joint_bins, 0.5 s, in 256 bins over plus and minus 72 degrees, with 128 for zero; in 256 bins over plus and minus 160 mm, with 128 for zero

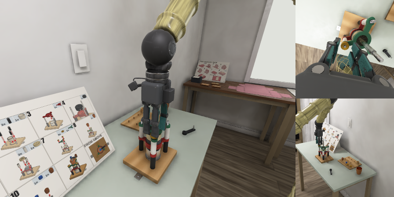R joints 122 20 32 102 -59 -45 85, 744 -123 192, -1 0 -100, -54 -84 0, 36. Torso joints 752. Base. Camera 769 244 423, 0 -94 -35, -100 -1 3

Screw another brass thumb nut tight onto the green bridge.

138 133 132 130 132 118 123 82 127 128 128 128
